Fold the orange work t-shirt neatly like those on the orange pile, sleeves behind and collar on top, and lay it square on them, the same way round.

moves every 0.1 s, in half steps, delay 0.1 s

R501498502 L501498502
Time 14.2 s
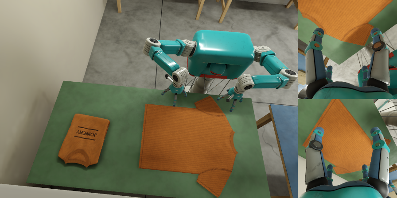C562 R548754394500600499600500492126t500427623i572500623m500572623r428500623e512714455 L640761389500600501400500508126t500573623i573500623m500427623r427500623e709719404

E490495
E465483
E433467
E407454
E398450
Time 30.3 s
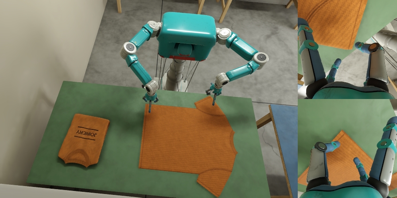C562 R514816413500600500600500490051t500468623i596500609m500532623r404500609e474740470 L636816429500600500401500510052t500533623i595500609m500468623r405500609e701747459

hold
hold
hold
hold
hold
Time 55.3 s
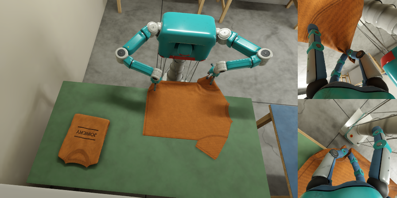C562 R525822464503594534600500490000t500494623i575500622m500508624r425500622e461764481 L640810475503593537400499510001t500506624i583500619m500492624r417500619e708745466

L501506510
hold
hold
hold
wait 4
L500496500
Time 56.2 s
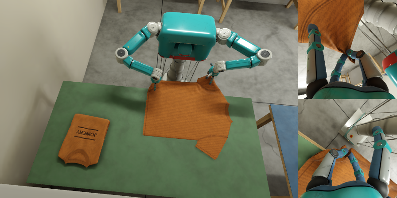C562 R525823465503594534600500490000t500494623i575500622m500508624r425500622e460764481 L640811477503593537400499510001t500506624i583500619m500492624r417500619e709746466

R500496498502500500500 L499492494502500500500
R500496496504500500500 L499488488504500500500
R499494492506500499500 L500484478506500499500
R499490490506500499500 L499480472506500499500
R501490488508500499500 L498478466508500499500
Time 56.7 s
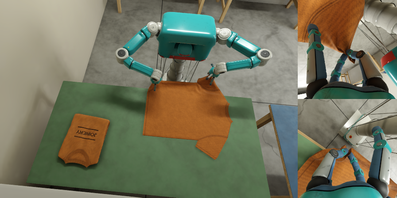C562 R525822463503593538600500490000t500494623i575500622m500508624r425500622e462764480 L640809473503591541400500509001t500506624i583500619m500492624r417500619e708745465

R501490486508500499500 L496478462510500499500
R499492486508500499500 L496478460510500499500
R499492486508500499500 L498480460508502499500
R501492486510500499500 L498484460508502499500
R501494486510500501500 L498486458508500499500
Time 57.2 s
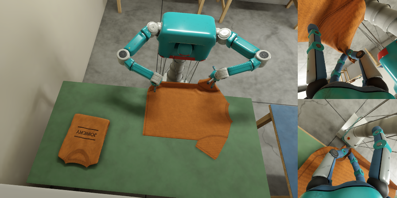C562 R525820459504589545600500490000t500494623i575500622m500508624r425500622e465764477 L639804462504587548401499510001t500506624i583500619m500492624r417500619e703745462

R501496486508500501500 L498490458508500499500
R499496486508500499500 L498494458508500499500
R499498486506500499500 L498496460510500499500e478502480
R498498484504500500500 L498498458510500499500
R498498484504500500500 L497498456508500499500
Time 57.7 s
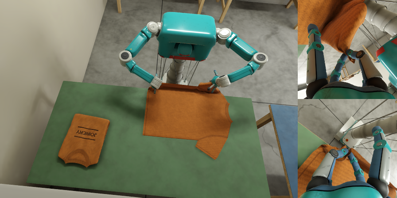C562 R525820455504586551600501490000t500494623i575500622m500508624r425500622e468765475 L639803450505583556400499510001t500506624i583500619m500492624r417500619e697746457

R501498486504500500500e513492489 L497498456508500499500
R501498486504500500500e511484489 L498498458508500499500
R501496486504500500500e513488489 L498498458508500499500
R499496486504500500500 L498498458506500499500
R499498488 L498498460506500499500e466496483
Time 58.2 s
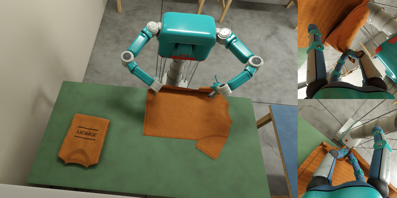C562 R525820451505584555600501490000t500494623i575500622m500508624r425500622e471763472 L638803438505578562400499509001t500506624i583500619m500492624r417500619e689749452

R499498490 L498500462502500500500e466490483
R499498490 L496502462e471490489
R499498490 L496508462494500501500e472506487
R499498490498500500500 L498512462e475508491
R499502492 L498520466496502500500
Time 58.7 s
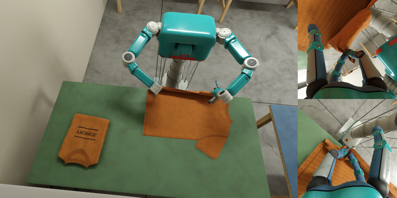C562 R524820448505584555600501490000t500494623i575500622m500508624r425500622e473763471 L637805427505578562400499509001t500506624i583500619m500492624r417500619e681749448

R499498492498500500500 L496520466494500501500
R499502494498500500500 L496528466494500499500
R501500494 L496528466494500501500
R499500494498500500500 L497526470
R500500496 L499524474496500500500
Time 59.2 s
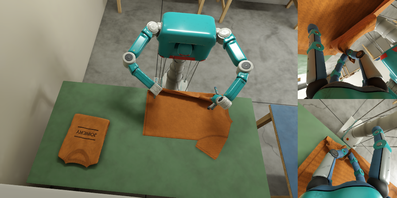C562 R524821445505584553600501490000t500494623i575500622m500508624r425500622e474763470 L636813417504581559400499509001t500506624i583500619m500492624r417500619e672753445

R500500496498500500500 L500520480
L499514488496500500500
L499506494
hold
hold
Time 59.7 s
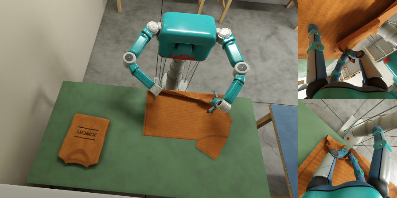C562 R524821444505585553600501490000t500494623i575500622m500508624r425500622e475763470 L636816414504582557400499510001t500506624i583500619m500492624r417500619e669755445

hold
hold
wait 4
R500498500498500500500 L500500498498500500500
R500500498496500500500 L499502490496500500500
R500502496494500501500 L498506484492500501500
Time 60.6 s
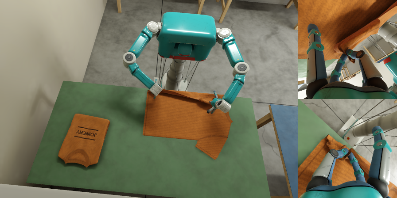C562 R524821444504586552600501490000t500494623i575500622m500508624r425500622e474763470 L636817413504583556400499509001t500506624i583500619m500492624r417500619e668755445

R499502494494500501500 L498508478490500501500
R497504494492500501500 L497510474488500501500
R497504492490500501500 L495512472486500499500
R497504492490500501500 L495512472486500499500
R499504492490500501500 L497512472486502501500
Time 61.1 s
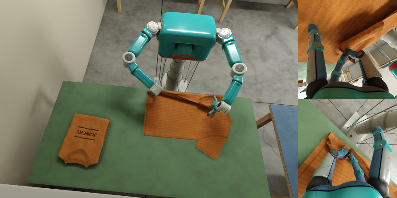C562 R523823441504589545600501490000t500494623i575500622m500508624r425500622e474763470 L635821405504589546400499509001t500506624i583500619m500492624r417500619e664757444

R499504494492500501500 L497510474486500501500
R499502494492500501500 L498508476488500501500
R500502496494500501500 L498506482490500501500
R500500498496500500500 L499504488
L501500494496500500500
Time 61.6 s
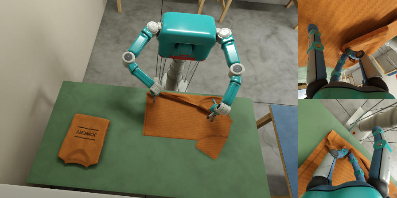C562 R523825439503592539600501490000t500494623i575500622m500508624r425500622e473763471 L634824399503592538400499510001t500506624i583500619m500492624r417500619e661758444

R500498500 L500498500
hold
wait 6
Rt500527476i503500499m500463461r498500499 Lt500471475i503500498m500539460r499500499
Rt500508490i510500495m500482483r491500495 Lt500490490i504500497m500520483r494500496
Rt500483499i515500491m500513498r486500492 Lt500516498i509500494m500489497r493500495
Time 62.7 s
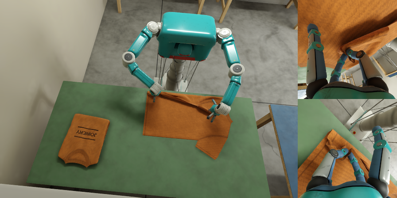C562 R523825439503592539600501490001t500494622i578500621m500508623r422500621e473763471 L634824399503593537400499510001t500506624i584500618m500492624r416500618e661758444

Rt500476501i512500493m500525500r484500490 Lt500522499m500475499r492500494
Rt500471502i511500492m500530502r486500490 Lt500528501i508500494m500470501
Rt500483501i508500494m500521502 Lt500518501i505500496m500478502r495500496
Rt500494500i507500494m500508500 Lt500507501m500491501
Rt500501500m500501500 Li503500497m500499500
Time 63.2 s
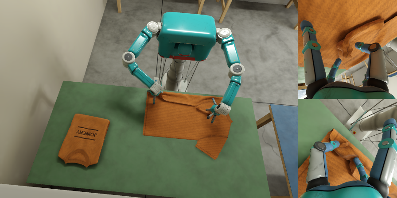C562 R523825439503592539600501490054t500466623i594500610m500534623r405500609e473763471 L634824399503593537400499510055t500534623i591500613m500466623r409500613e661758444

Lt500499500r497500497
Li504500497r497500497
Lm500501500r497500497
Li503500497
R500496500498500500500 L500498500i503500497r497500497
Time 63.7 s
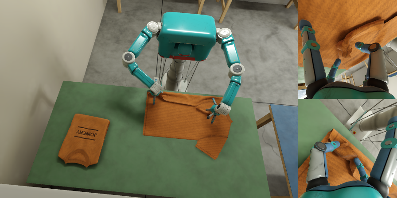C562 R523825439503592539600501490052t500467623i596500608m500533623r404500608e473763471 L634824399503593537400499510053t500533623i593500612m500467623r408500612e661758444

R500496498496500498500 L500498498498500500500i503500497
R500498496494500499500 L500496496496500500500i503500497
R500498496 L499496494494500501500
R500496496496500500500 L499496494
R499496494494500501500 L500496496496500500500
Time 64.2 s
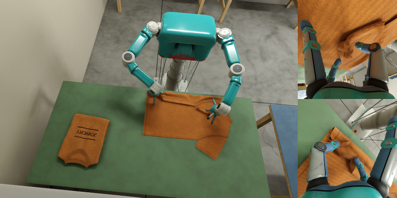C562 R523825438503593536600500490052t500467623i596500608m500533623r404500608e473762471 L634824397502594534400499510053t500533623i591500613m500467623r409500613e661757444

R499498494 L500496496494500501500
R500498496496500500500 L500496496494500501500
R500498496494500501500 L501498494496500500500
R499496494494500501500 L499498494496500500500
L500496496496500500500
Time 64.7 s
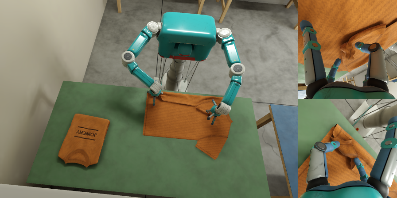C562 R523825436503595531600500490052t500467623i596500608m500533623r404500608e472762471 L634824395502595530400499510053t500533623i591500613m500467623r409500613e662757444

L500496500
R500498502
hold
hold
hold
R500494504498500500500t500501500m500499500 L499490506
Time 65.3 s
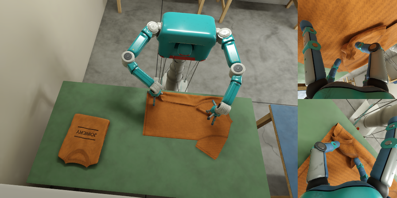C562 R523825436503595531600500490052t500467623i596500608m500533623r404500608e472762471 L634824395502596529400499510053t500533623i591500613m500467623r409500613e662757444

R499490506t500509497i499500501m500487496r502500502 L497482510498502500500
R499486508498500500500t500503500i500500501m500497500r499500500 L495474515496502500500
R499484510498500500500t500508498i499500501m500489497r501500501 L496470519494502501500
R499484512496500500500t500517494i497500503m500477490r505500504 L493470525494504501500
R499486514494500501500t500502500i500500501m500496500r501500500 L491476529494504503500
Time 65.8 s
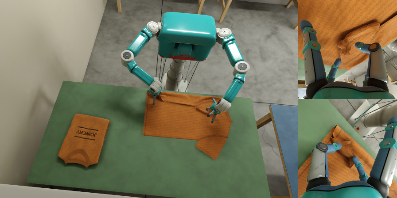C562 R523822437503596529600500490029t500478620i595500609m500520620r406500611e470760472 L633818399502597526401499512053t500533623i591500613m500467623r409500613e670751445

R500492516492500501500t500494503i501500499m500508504r498500498 L489484531494504503500
R500496518490500501500r497500497 L489492533492504503500
R498498522488500501500m500510503 L488500539490506501500
R499498526486500501500i503500497r498500498 L486504544488508501500
R501500526484500502500t500499500i503500497 L488506543488508503500
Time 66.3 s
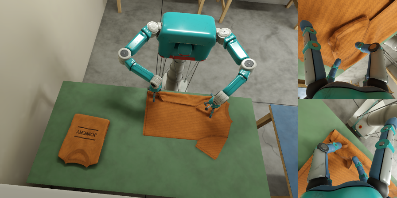C562 R523821442502598519600500490042t500472623i594500611m500528623r410500614e465758476 L629817408502598517402499518053t500533623i591500613m500467623r409500613e679748448

R500502522486500501500r496500497 L490508541488506503500
R502502516488500501500 L493510531490504503500
R501502510490500501500 L494514523492504501500
R501508508494500501500r497500497 L497520514
R501514506r497500497 L497526510498502500500
